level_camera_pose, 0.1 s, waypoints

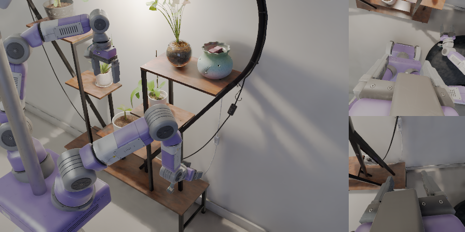R 63 1172 1193, 39 64 67, 87 0 -50, 76. L -272 727 1272, 0 100 0, 80 0 -60, 94. Camera 1766, -1 59 81, 100 1 0
R516793548539564567587500450076 L432682568500600500580500440094

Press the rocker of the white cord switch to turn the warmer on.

R521793558541556572587500451036
